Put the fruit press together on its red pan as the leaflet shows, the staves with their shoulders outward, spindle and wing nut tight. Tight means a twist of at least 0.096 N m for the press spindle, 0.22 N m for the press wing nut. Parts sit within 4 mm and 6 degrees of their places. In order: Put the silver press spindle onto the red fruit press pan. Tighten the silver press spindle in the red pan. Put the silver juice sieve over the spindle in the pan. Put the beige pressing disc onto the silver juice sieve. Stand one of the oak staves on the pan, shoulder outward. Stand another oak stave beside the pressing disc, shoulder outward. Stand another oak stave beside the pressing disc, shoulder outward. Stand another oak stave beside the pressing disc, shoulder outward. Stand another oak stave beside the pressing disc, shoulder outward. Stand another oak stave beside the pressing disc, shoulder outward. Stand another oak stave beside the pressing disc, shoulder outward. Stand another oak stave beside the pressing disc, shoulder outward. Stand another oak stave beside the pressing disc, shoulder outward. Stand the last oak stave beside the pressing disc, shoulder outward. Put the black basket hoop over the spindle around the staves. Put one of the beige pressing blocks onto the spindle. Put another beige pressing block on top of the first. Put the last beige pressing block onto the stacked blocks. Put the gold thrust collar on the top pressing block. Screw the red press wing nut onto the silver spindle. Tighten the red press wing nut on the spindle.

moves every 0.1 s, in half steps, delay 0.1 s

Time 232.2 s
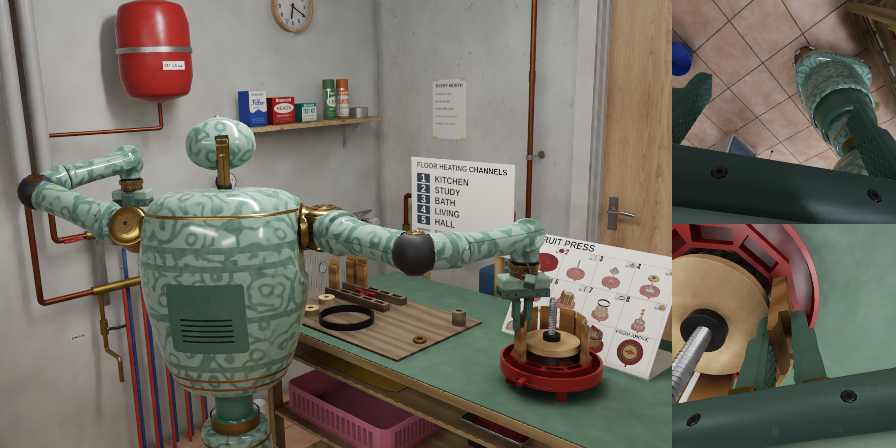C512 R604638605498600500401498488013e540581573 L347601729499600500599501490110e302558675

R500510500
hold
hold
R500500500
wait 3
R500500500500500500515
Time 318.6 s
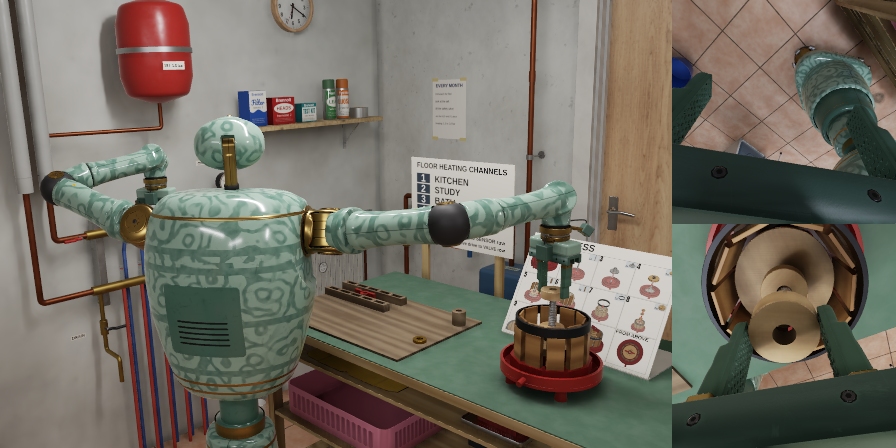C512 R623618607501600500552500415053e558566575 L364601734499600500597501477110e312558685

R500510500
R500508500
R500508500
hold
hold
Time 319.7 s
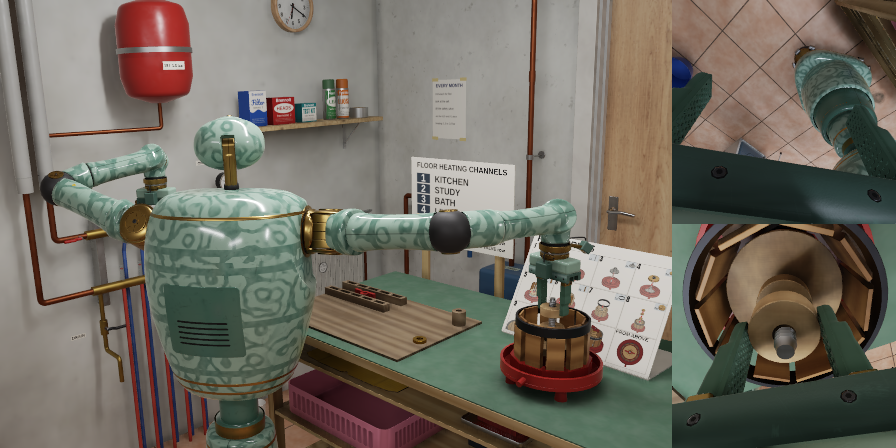C512 R623630607500600500552500415053e558571575 L364601734499600500597501477110e312558685

R500520500
R500508500
hold
hold
R500500500
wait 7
R500500500500500500515
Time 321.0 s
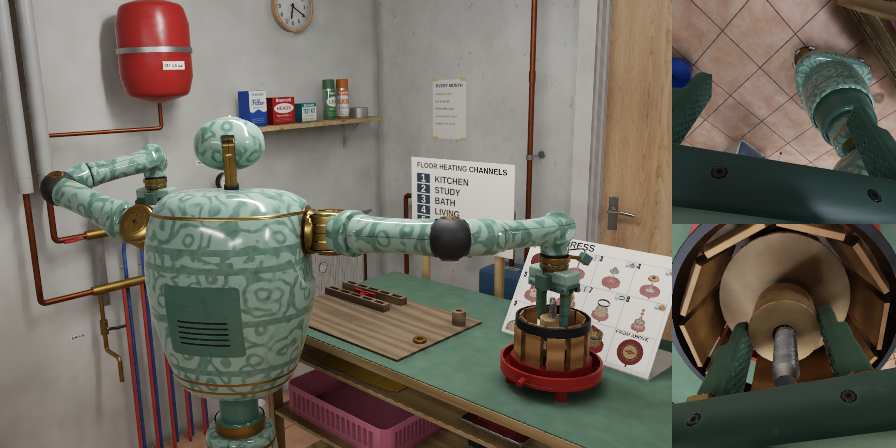C512 R623635607501600501552500415053e558574575 L364601734499600500597501477110e312558685

hold
hold
hold
R500494500
R500480500
R500462500
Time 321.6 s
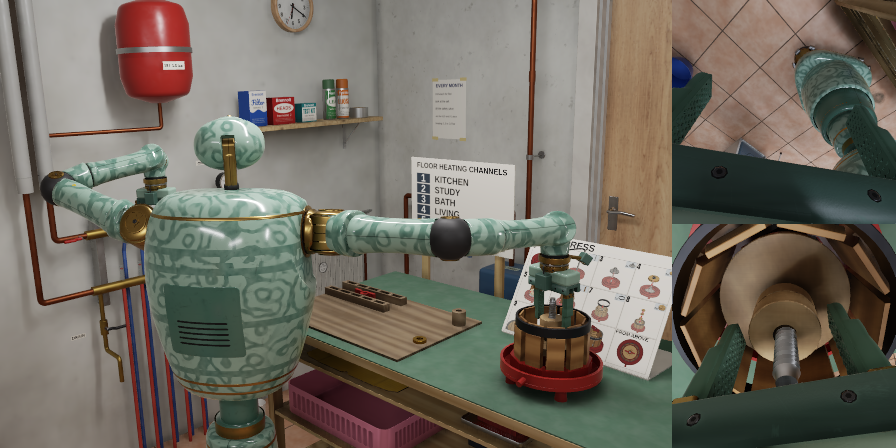C512 R623634607501600501552500415068e559574575 L364601734499600500597501477110e312558685

R498432498
R492412503
R474418520e490470495
R453440540
R438476555
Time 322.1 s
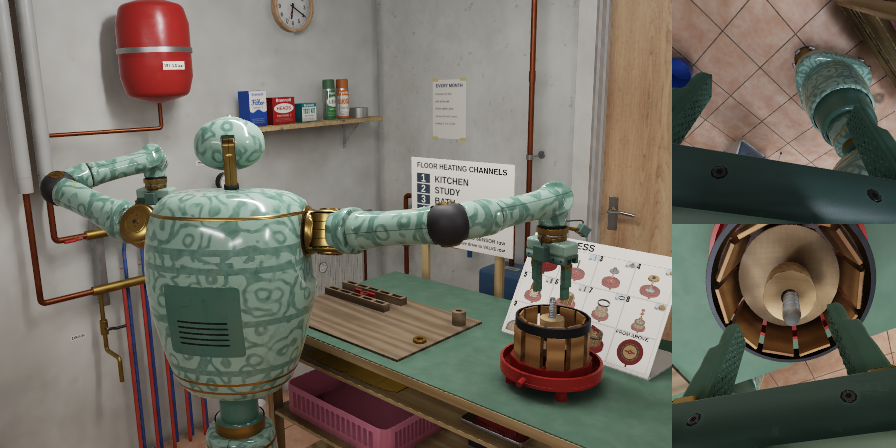C512 R620616609501600500552500415068e557566574 L364601734499600500597501477110e312558685

R427508564
R421522567
R419524567e497526490
R421524567
R422524569
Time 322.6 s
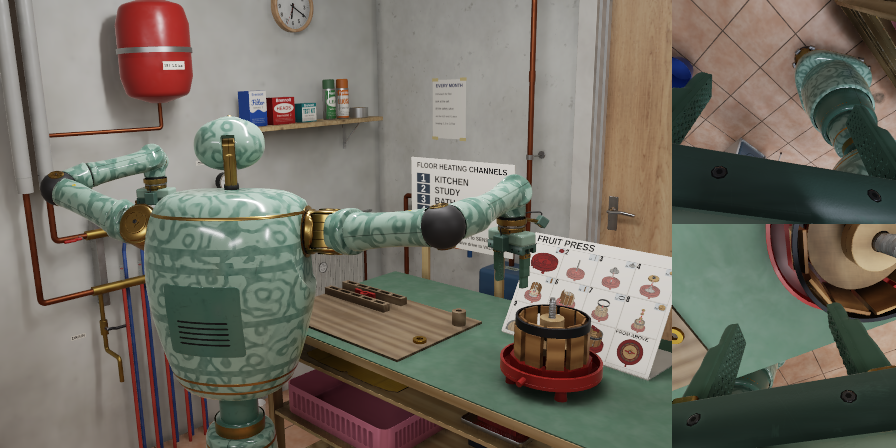C512 R601617626501600500552499415068e554568571 L364601734499600500597501477110e312558685

R422524569
R422524569e520524518
R420524569e524526524
R420524569e529520536
R420524569e532516541
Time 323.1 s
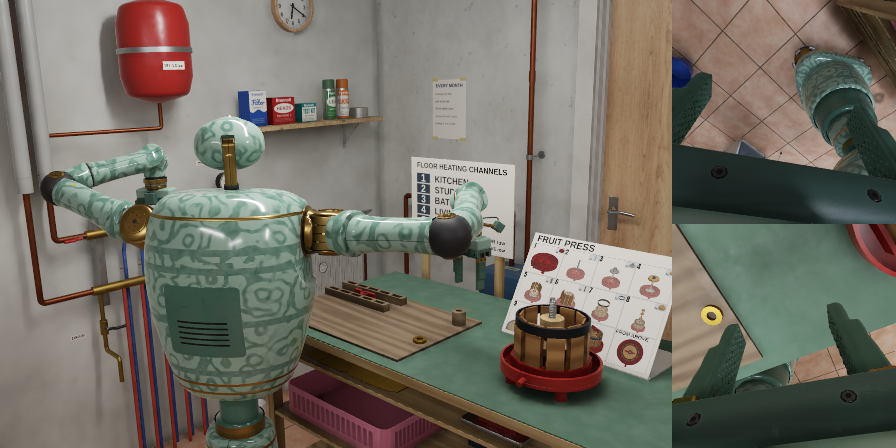C512 R579623645501600500552499415068e559573575 L364601734499600500597501477110e312558685

R420524569e534514551
R420524569e537514563
R421522567e538518573
R420522569502498500500
R420524569
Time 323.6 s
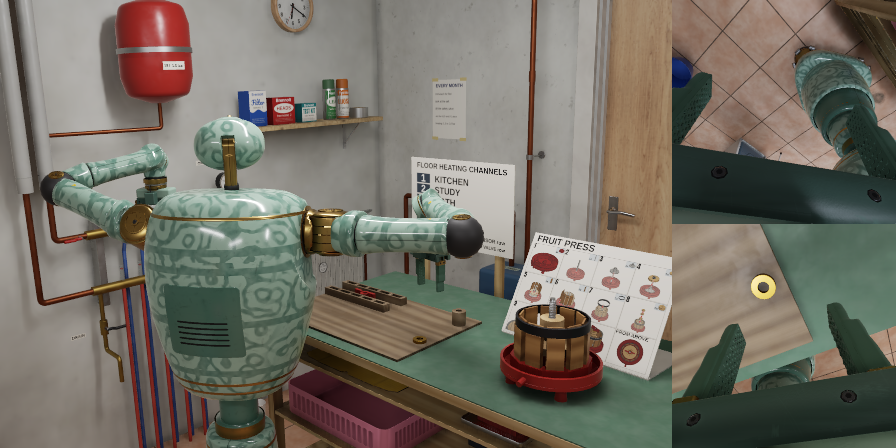C512 R557630663501600500552499415068e569578592 L364601734499600500597501477110e312558685

R418526569
R418524569
R418522569502500502500
R419522567
R417524567
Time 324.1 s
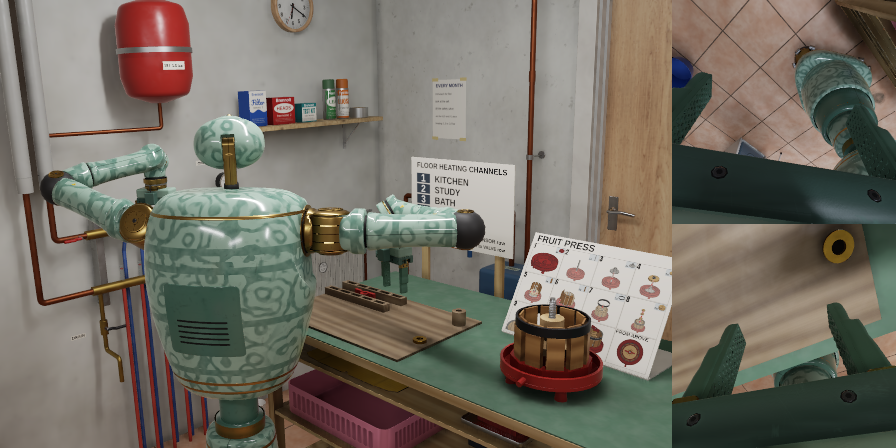C512 R536636681501600500553499415068e575580621 L364601734499600500597501477110e312558685

R419524567
R419522567
R419524567
R419524567
R419522567
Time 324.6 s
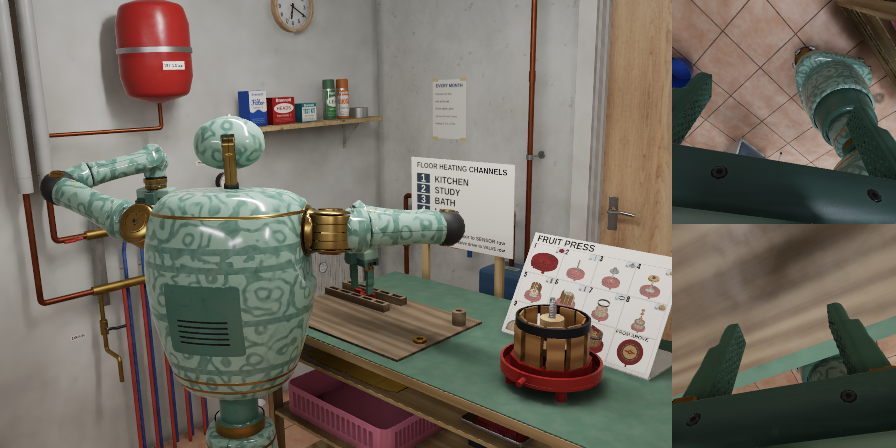C512 R514643700501600500552499415068e568586653 L364601734499600500597501477110e312558685

R417522567
R419524567
R421524565
R421524565
R419524567
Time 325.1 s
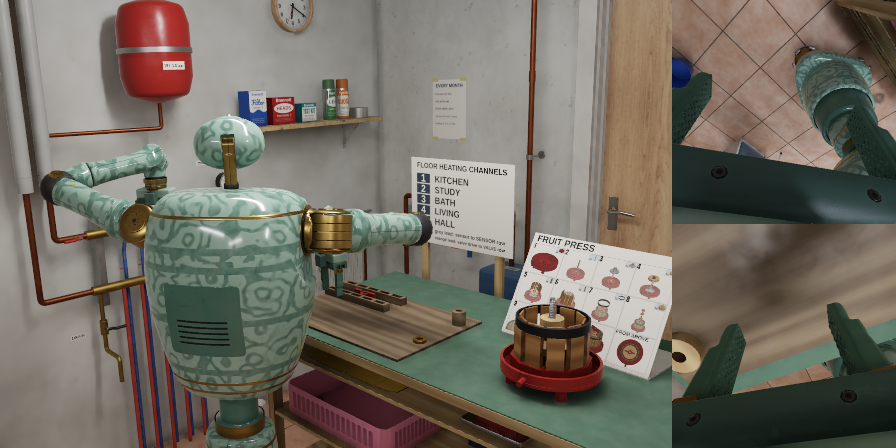C512 R492650718501600500553499415068e551592677 L364601734499600500597501477110e312558685

R419524567
R419522567
R423522563502500502500
R438518551
R457512536
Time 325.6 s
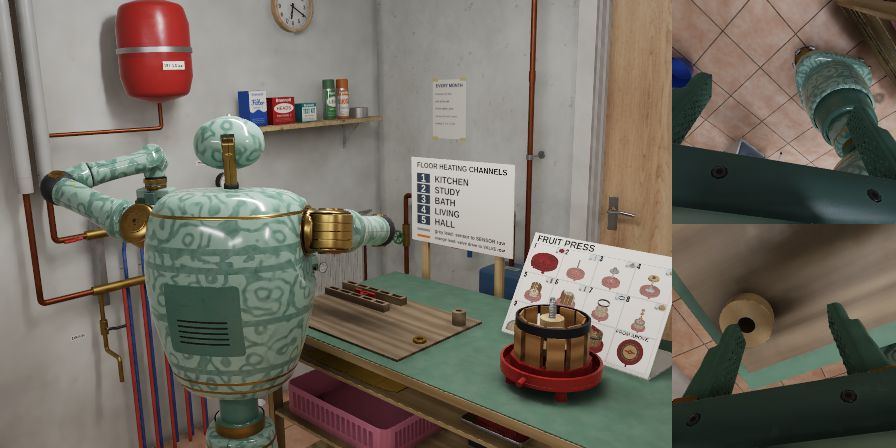C512 R470656737501600499552499415068e526596693 L364601734499600500597501477110e312558685

R478506520
R493502507
hold
hold
R502518502
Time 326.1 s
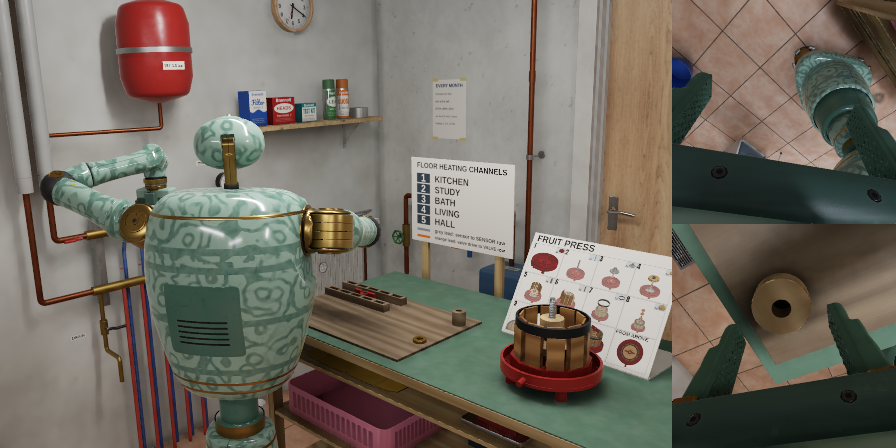C512 R464658742500600500552500415068e519597695 L364601734499600500597501477110e312558685

R502536506
R502544504
R502540502
R502524500500500500500
R500506500
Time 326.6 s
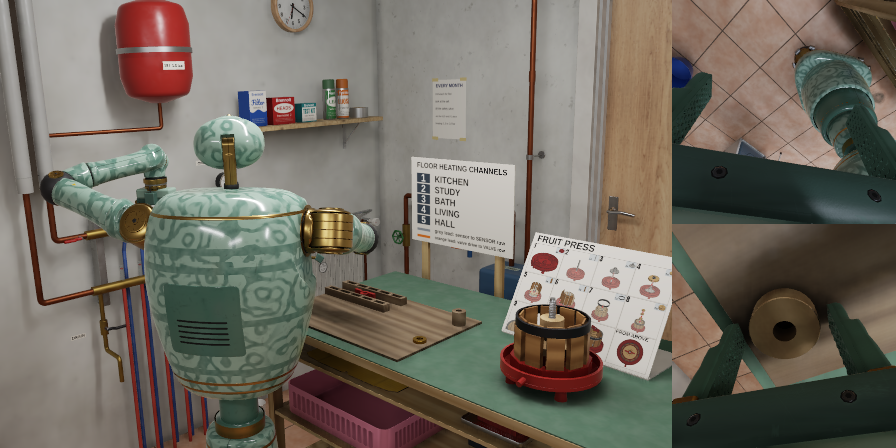C512 R465668743500600500552500415068e517602694 L364601734499600500597501477110e312558685

hold
R500500498500500500460
R500500498500500500460
R500498500500500500460
R500498500500500502490
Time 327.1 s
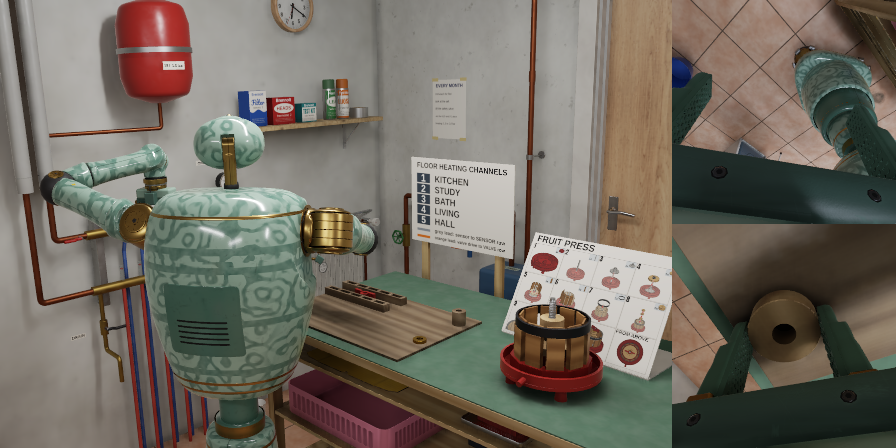C512 R465668743500600500553500415053e517602694 L364601734499600500597501477110e312558685

R500498498500500502490
R502500498500500500490
R504496498
R511478491
R524460480
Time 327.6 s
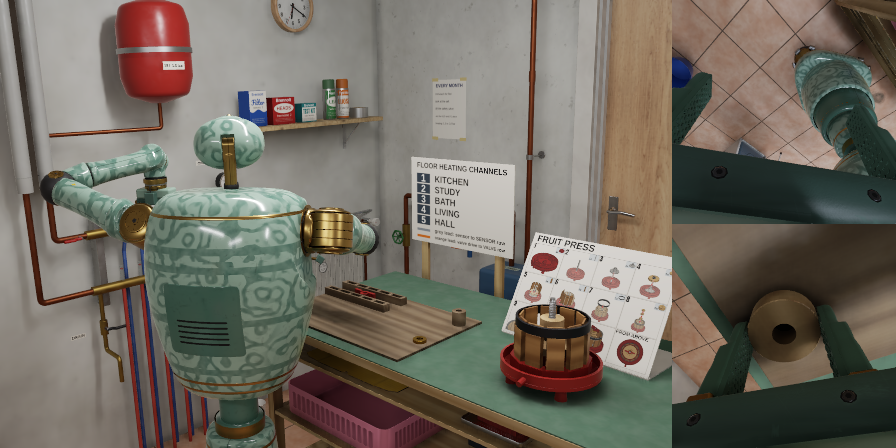C512 R465667742500600500553500415053e518602694 L364601734499600500597501477110e312558685

R547456460
R569458440
R578466431
R582472431
R580474431
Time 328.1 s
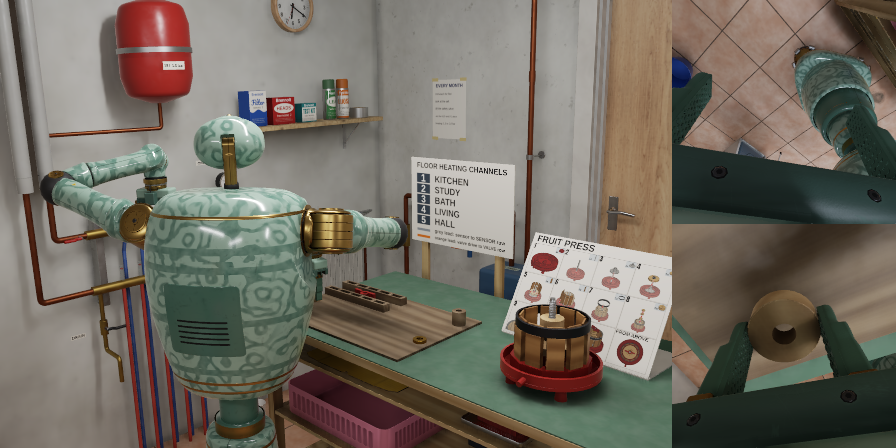C512 R481656728500600501553501415053e537597687 L364601734499600500597501477110e312558685

R580474429
R580474429
R580474431
R582474431
R580474431
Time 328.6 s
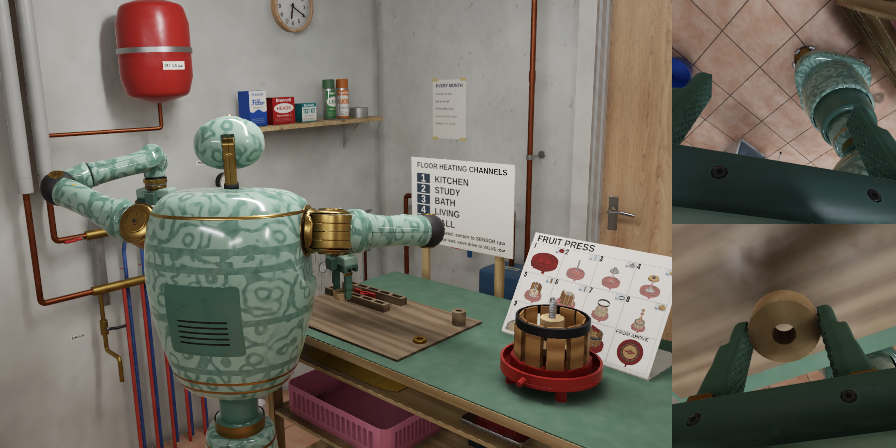C512 R504649709500600501553501415053e559591667 L364601734499600500597501477110e312558685

R582474429
R582474431
R580474431
R580474431
R582474431
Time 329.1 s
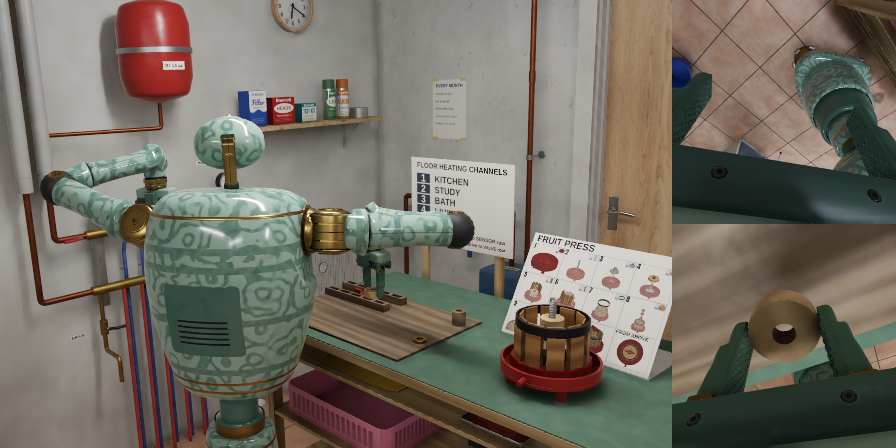C512 R526642690499600501553501415053e573585639 L364601734499600500597501477110e312558685

R582474429
R582472429
R580472429
R582474429e477490396
R584474429
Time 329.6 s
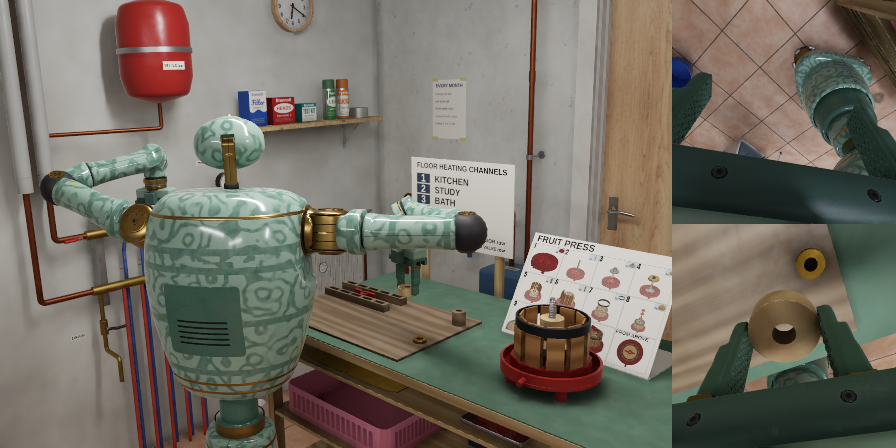C512 R548635671499600500553501415053e573578606 L364601734499600500597501477110e312558685

R582474429
R580474431
R580474429
R582474429e465486445
R582474431e468488453
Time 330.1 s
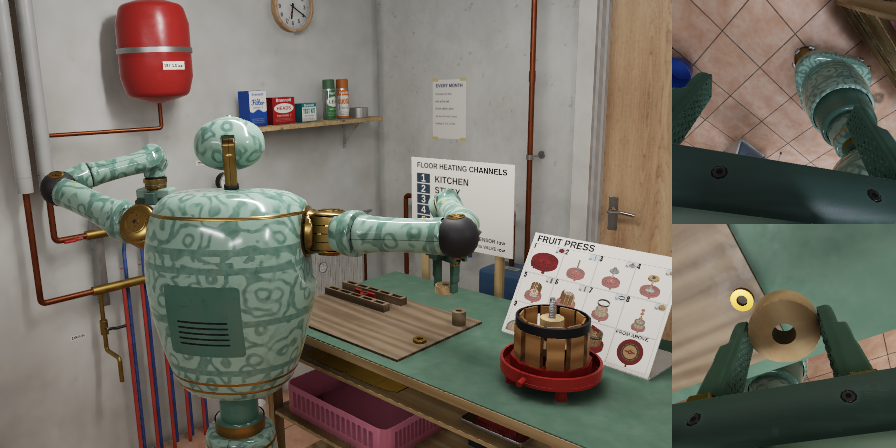C512 R571628652499600501553501415053e563575582 L364601734499600500597501477110e312558685

R580474431e473484466
R582472429e476480472
R582472429498500498500e480478480
R580474429e487480487
R582474429e491480493
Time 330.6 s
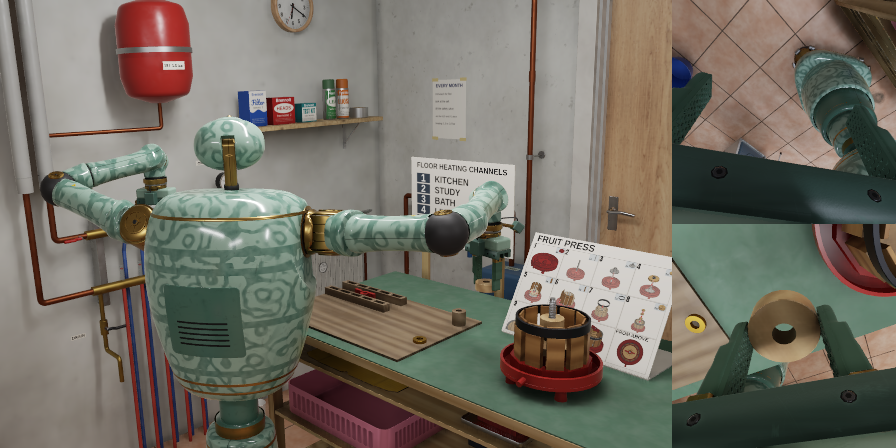C512 R593620634499600500553501415053e556571572 L364601734499600500597501477110e312558685

R582474429e496478500
R580474431e503482508
R580478431
R580484431
R564502444
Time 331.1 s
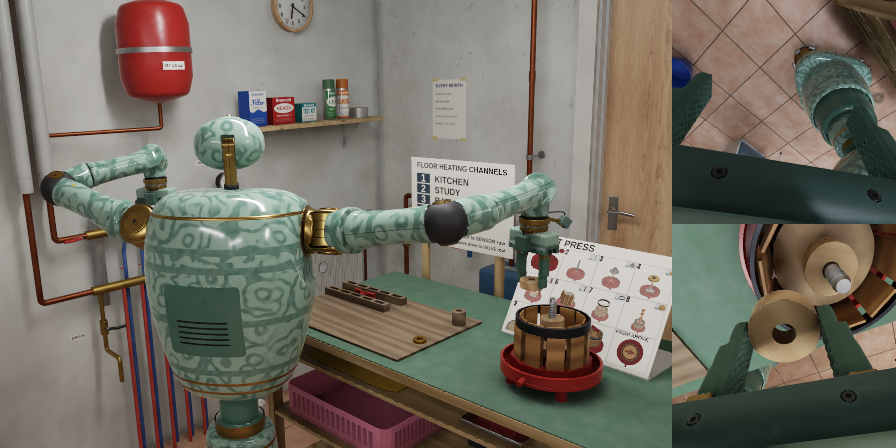C512 R615614614499600500553501415053e556565573 L364601734499600500597501477110e312558685

R543514462
R522512480
hold
hold
hold
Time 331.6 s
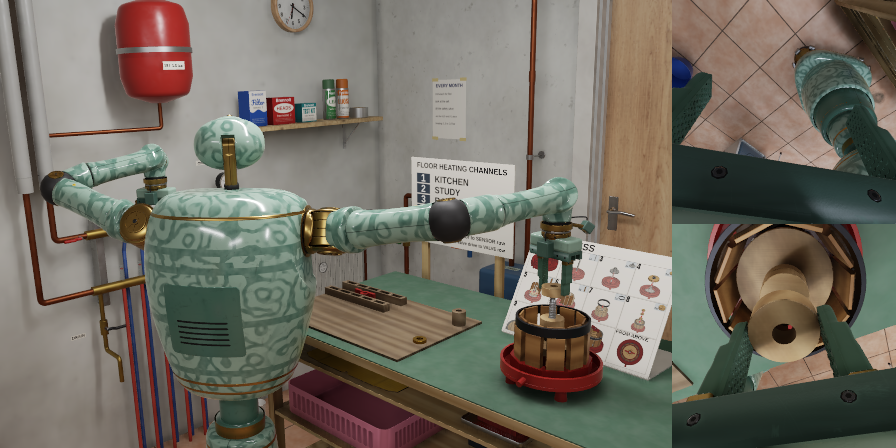C512 R623616607500600500553500415053e558565576 L364601734499600500597501477110e312558685

hold
R500504498
R498508498502500498500
R498508498
R498508498
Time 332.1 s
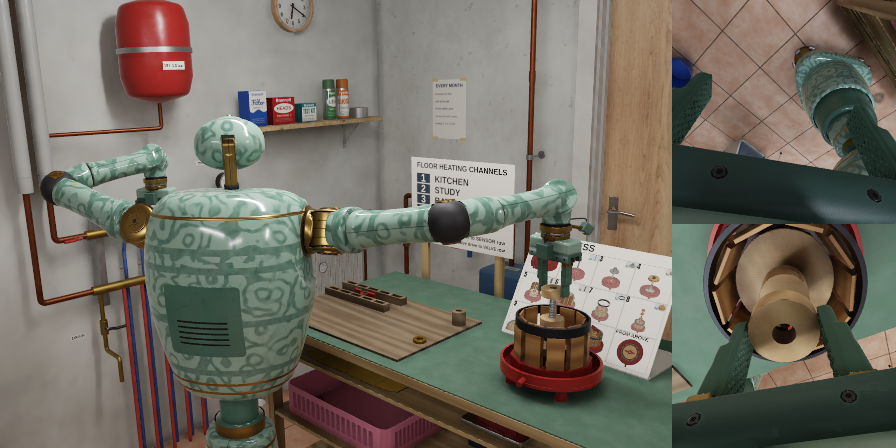C512 R623617607501600501553500415053e558565576 L364601734499600500597501477110e312558685

R500510498
R500510498
R500510500
R500508500
R500506500
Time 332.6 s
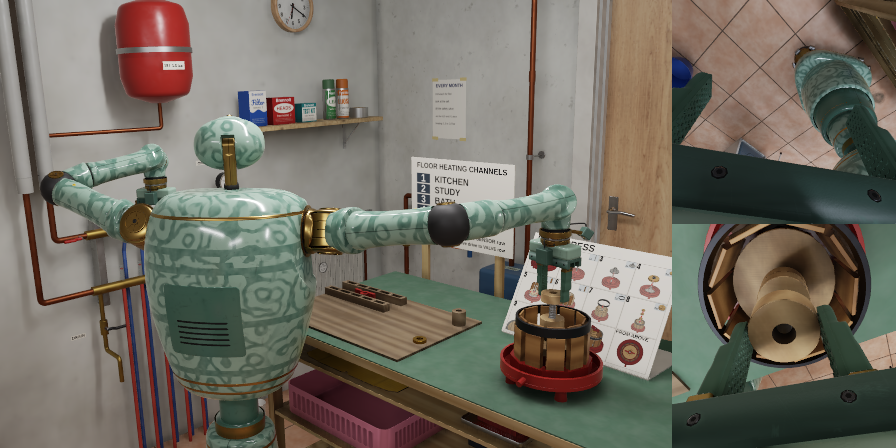C512 R623620607501600501553500415053e558567575 L364601734499600500597501477110e312558685

R500502500
hold
hold
R500528500
R500554500e502530496
R500546500
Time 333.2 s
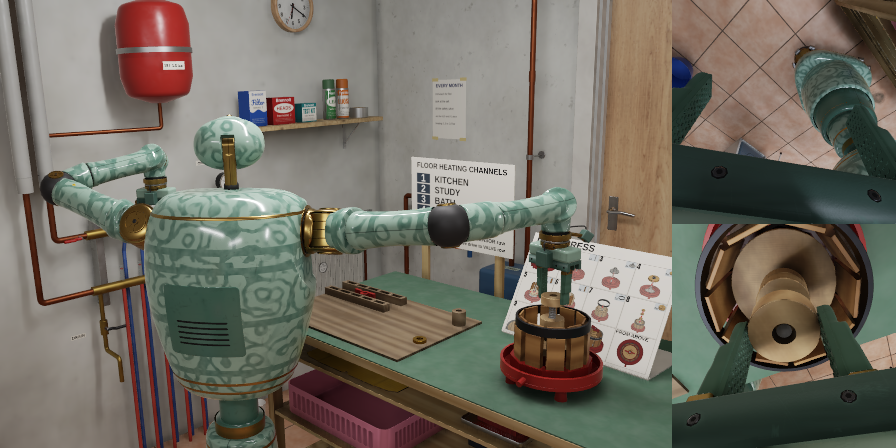C512 R623623607501600501553500415053e558568575 L364601734499600500597501477110e312558685

R500526500
hold
hold
hold
R500502500500500500515
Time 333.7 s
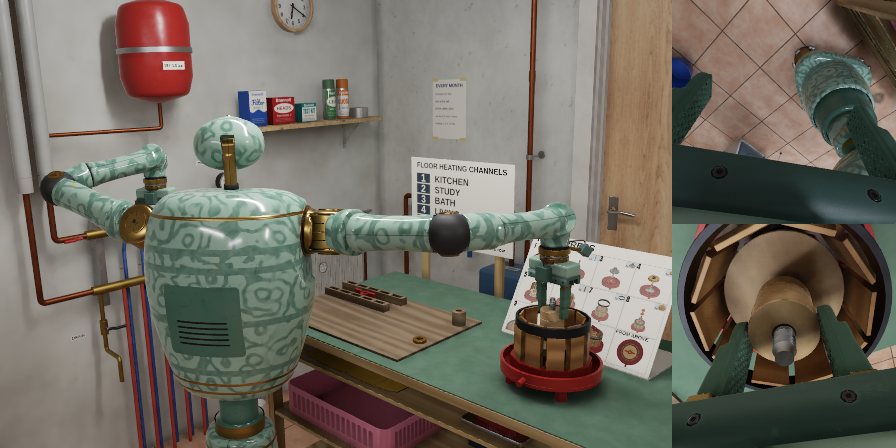C512 R623630607501600501553500415053e558572574 L364601734499600500597501477110e312558685

hold
hold
hold
R500496500
R500480500
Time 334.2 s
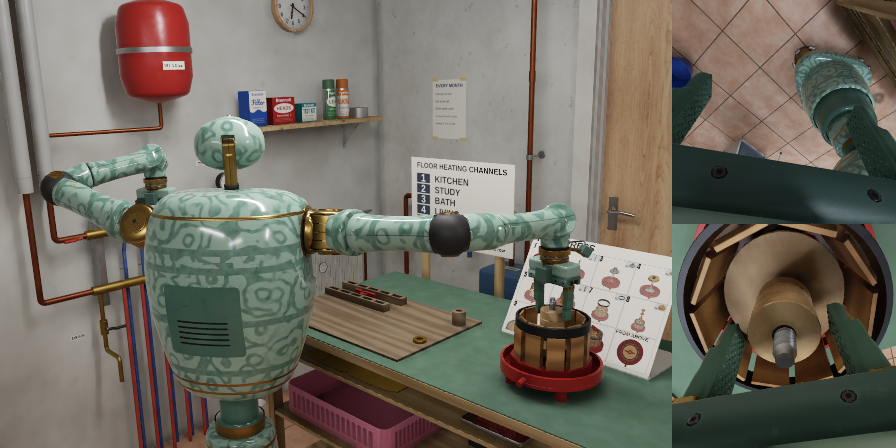C512 R623630607501600501553500415068e558572574 L364601734499600500597501477110e312558685

R498460500500500500485
R485440511
R468430527
R448456545e487488487
R433492558e489506485
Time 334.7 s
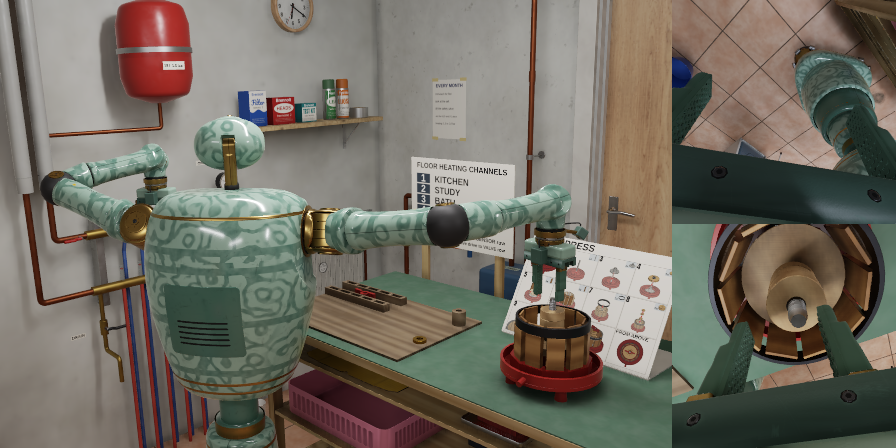C512 R620618610501600501553500415053e556566574 L364601734499600500597501477110e312558685

R429520562e491518485
R429538562
R431546562500500502500
R431550560
R433550560e508526505
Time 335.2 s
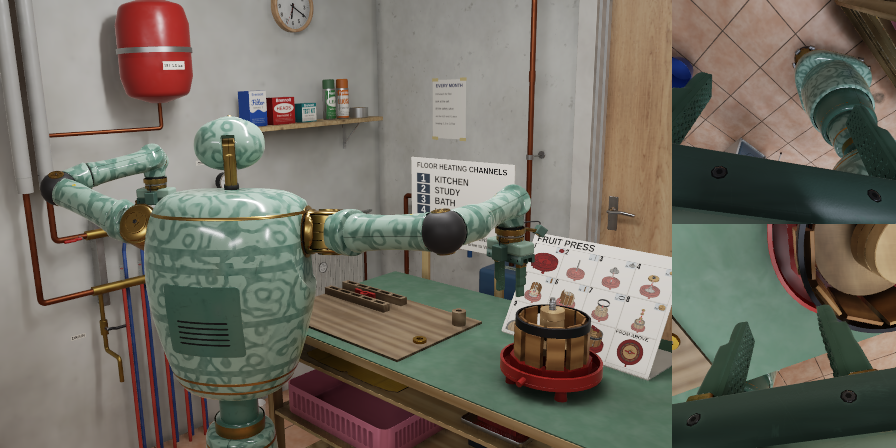C512 R601623627501600500553499415053e555570571 L364601734499600500597501477110e312558685

R433552560e513530511
R433552560e518528519
R433550560e520522522
R433550558e522520528
R433552558
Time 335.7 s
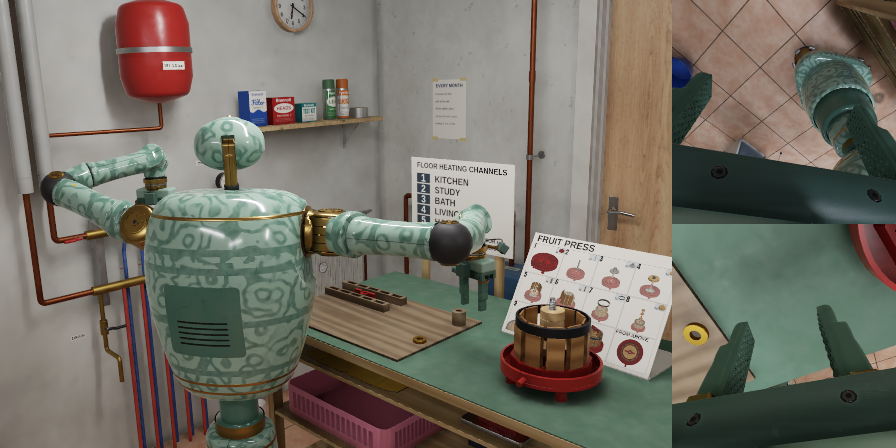C512 R582638643501600500552499415053e559577575 L364601734499600500597501477110e312558685

R435550558
R433550560
R433550560
R435550558
R446542547
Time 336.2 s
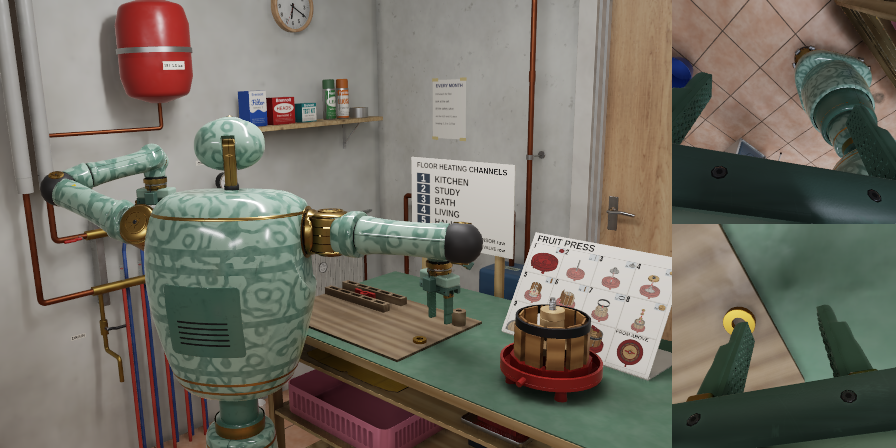C512 R563652659500600500552499415053e568580589 L364601734499600500597501477110e312558685

R461528533
R477514518
hold
R500500500
hold
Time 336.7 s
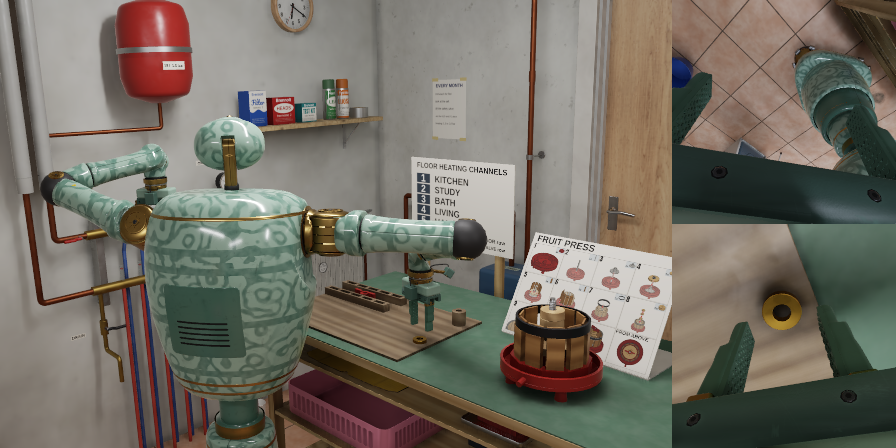C512 R554659667500600500552500415053e572581601 L364601734499600500597501477110e312558685

R500502500
R496518500
R492536499
R494544499
R498542500
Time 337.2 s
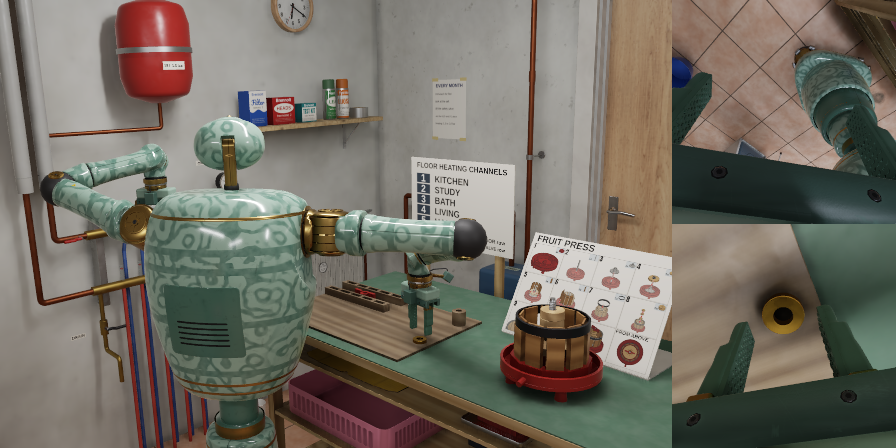C512 R553663667500600500552500415053e572582603 L364601734499600500597501477110e312558685

R498526500
hold
hold
R500498498500500500460
R502500500500500500460
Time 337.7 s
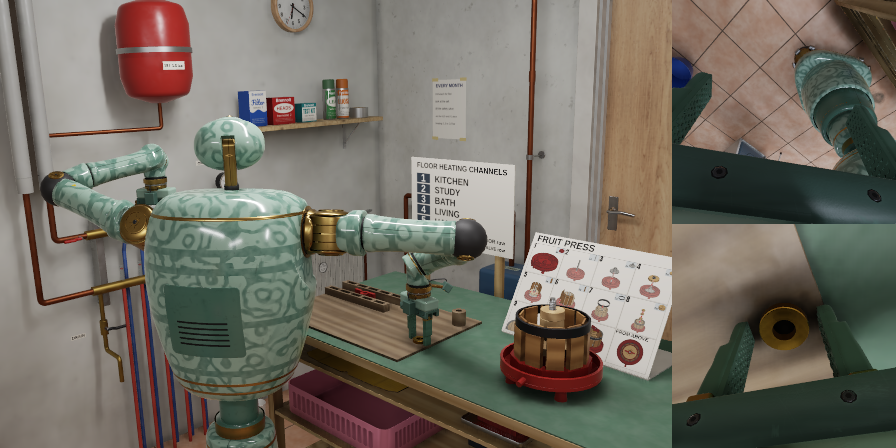C512 R553669667500600500552500415053e573583605 L364601734499600500597501477110e312558685

R500500500500500500460
R500500500500500500490
R500500500500500500490
R500500500500500500490
R502496498
R509476491
R520452480
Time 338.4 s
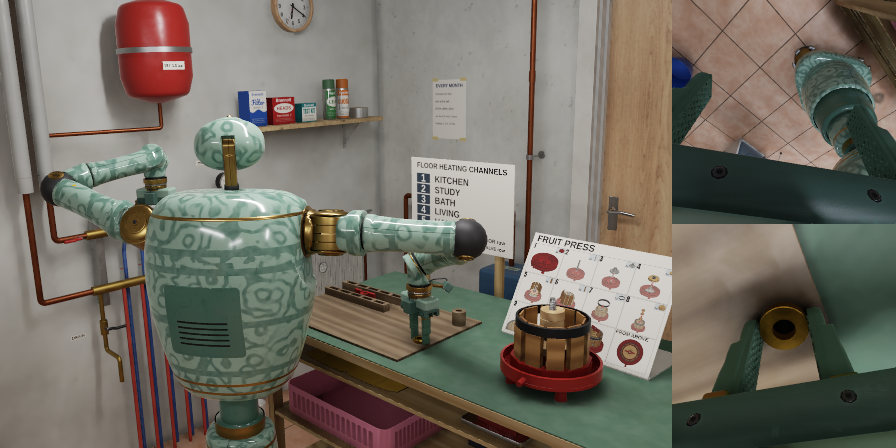C512 R553668667500600500552500415037e573582605 L364601734499600500597501477110e312558685

R539440463e480494431
R558438449e469496418
R567442440e463496421
R571448438
R573446436
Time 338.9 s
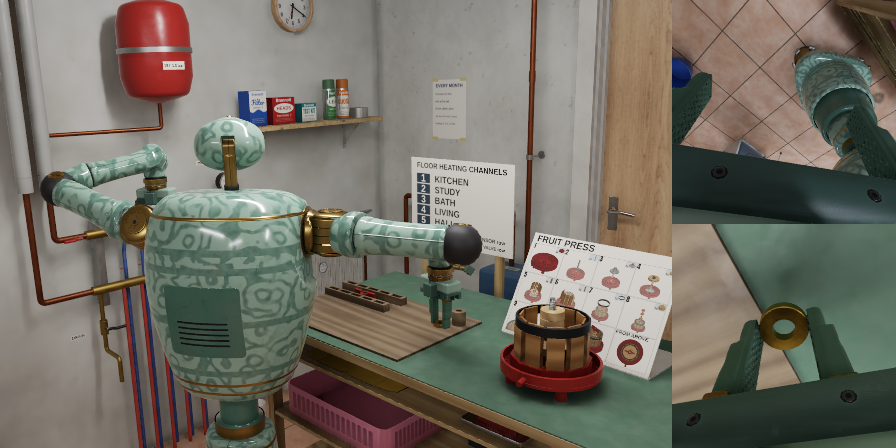C512 R567653655500600501553501415037e566581586 L364601734499600500597501477110e312558685

R573446436
R571448436
R571448438e478484472
R573446438498500500500e482486477
R571448438
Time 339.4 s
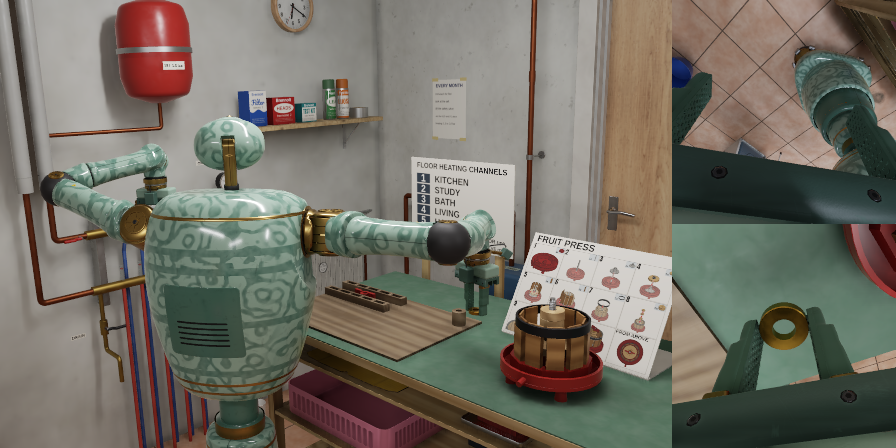C512 R587638637500600501553501415037e557576573 L364601734499600500597501477110e312558685

R571448438
R571448438
R571448438
R571448438e503478508
R573450438e509482515
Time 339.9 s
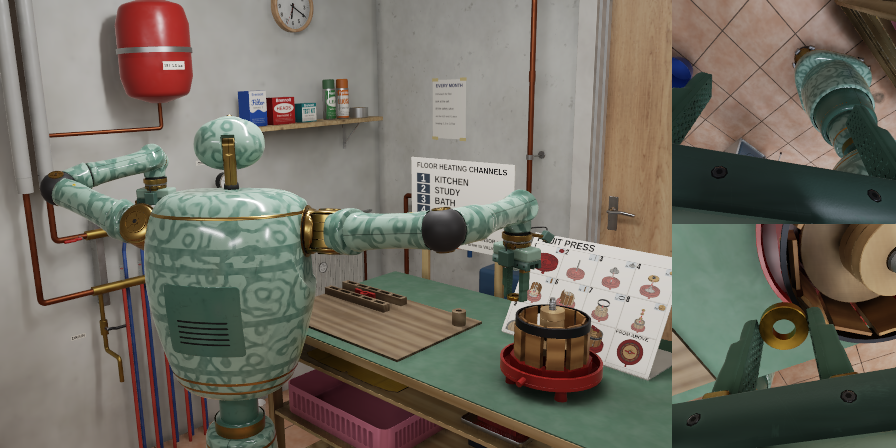C512 R607623620500600500553500415037e554568571 L364601734499600500597501477110e312558685

R571458440
R558480451
R541498462
R522504480
hold
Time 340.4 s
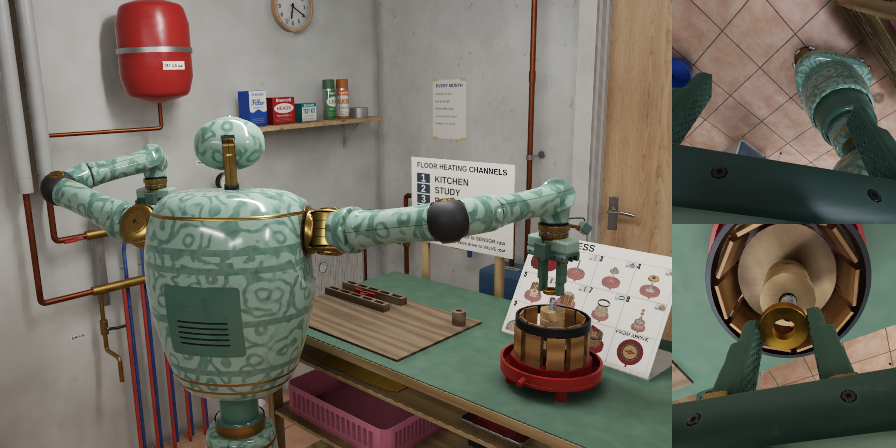C512 R622617607500600500553500415037e557565575 L364601734499600500597501477110e312558685

hold
hold
hold
R500504500
R500508500
R500508502
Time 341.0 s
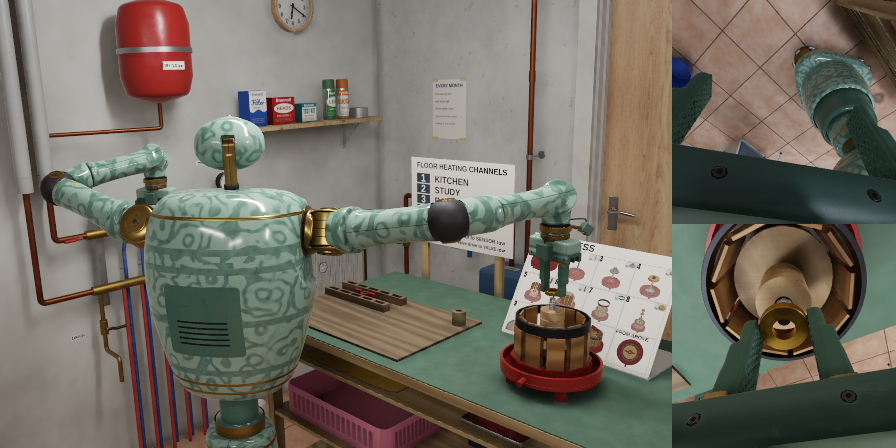C512 R623617607500600500553500415037e558565576 L364601734499600500597501477110e312558685

R500508500
R500510500
R500510500
R500508500
R500510500
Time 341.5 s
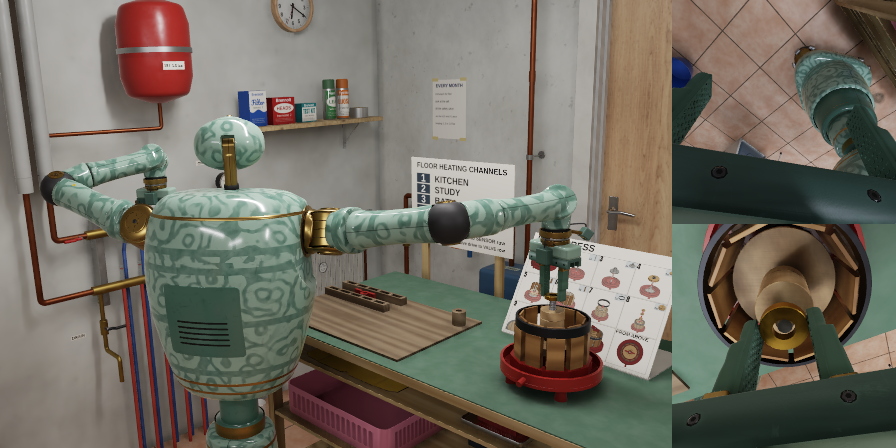C512 R623620607500600500553500415037e558566576 L364601734499600500597501477110e312558685

R500510500
R500510500
R500508500
R500508500
R500510500
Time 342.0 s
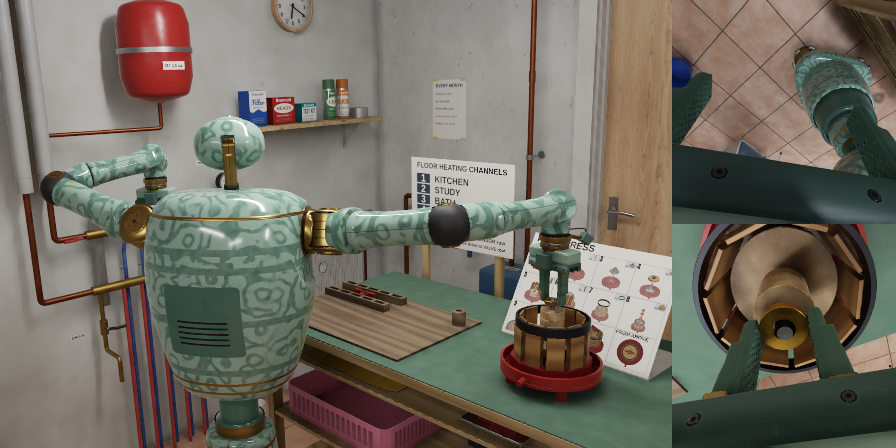C512 R623623607500600500553500415037e558567575 L364601734499600500597501477110e312558685

R500510500
R500508500
R500508500
R500508500
R500508500
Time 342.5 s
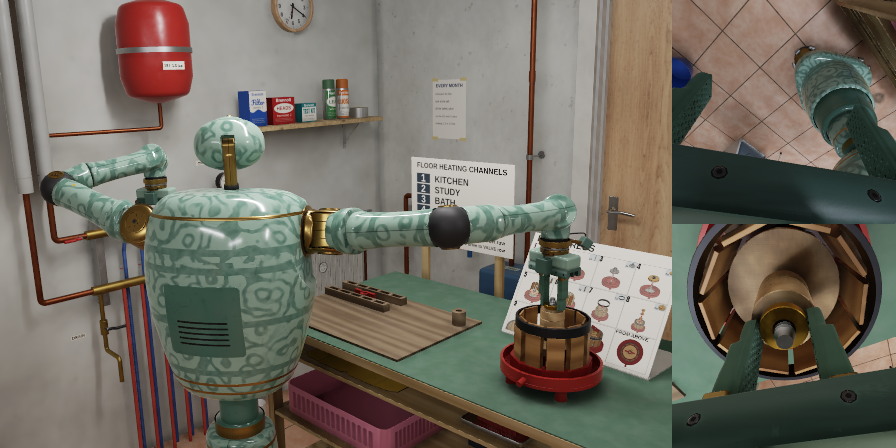C512 R623626607500600500553500415037e558568575 L364601734499600500597501477110e312558685

hold
R500504500
hold
hold
R500500500
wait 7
R500500500500500500515
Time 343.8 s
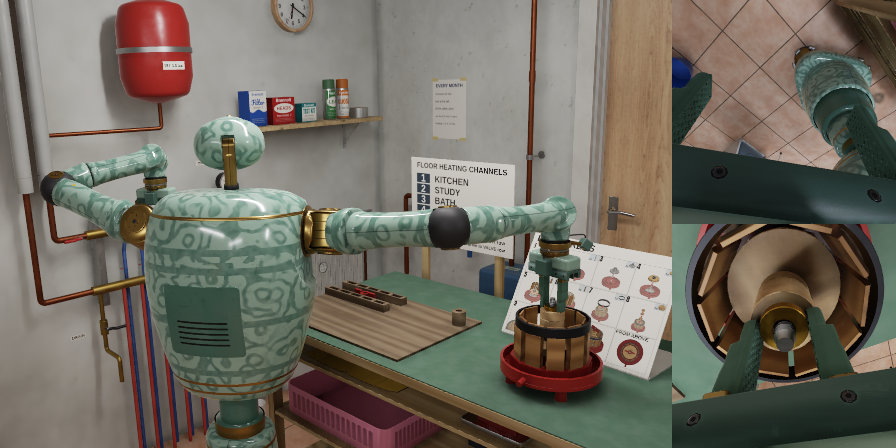C512 R623626607500600500553500415037e558568575 L364601734499600500597501477110e312558685

hold
hold
hold
R500494500
R498476502
R493458509500500500540
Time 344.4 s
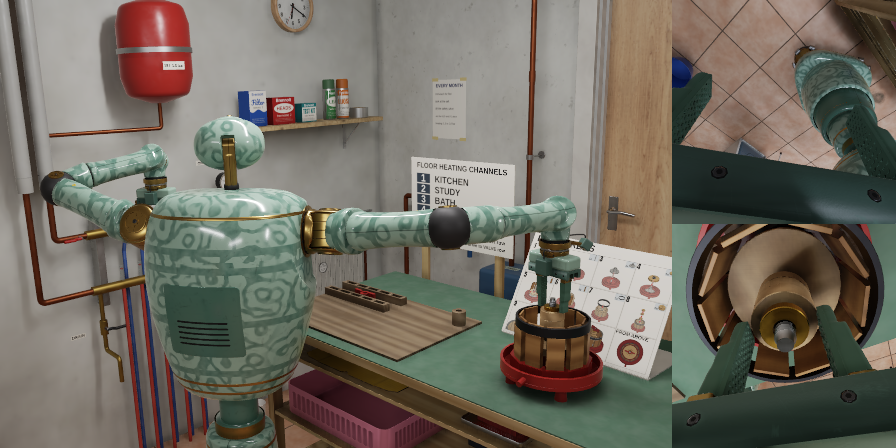C512 R623626607500600500553500415052e558568575 L364601734499600500597501477110e312558685

R475450536500498500540
R457454564500498500538
R447478581500496500500
R441502589500494500500e506512505
R439516591e513522511
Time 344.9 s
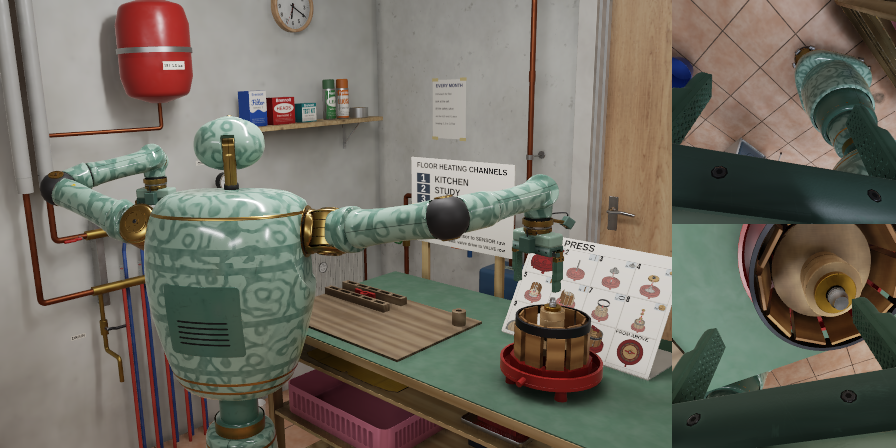C512 R614615620501600500554499416104e557563576 L364601734499600500597501477110e312558685

R439522589502496502500e517524517
R439526589
R439526591502496502500
R439526589
R439526589500498500500
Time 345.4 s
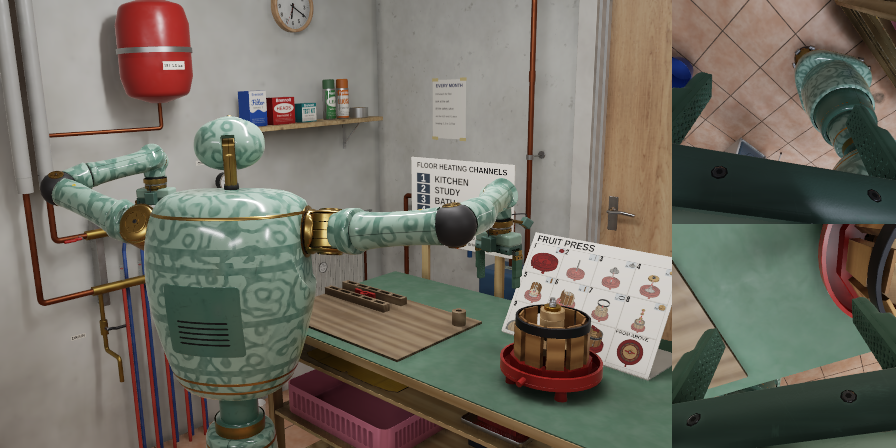C512 R598621644501600500558500418104e562569581 L364601734499600500597501477110e312558685

R439528591500496500500
R441526589
R441526587502496502500
R439526587
R439526589
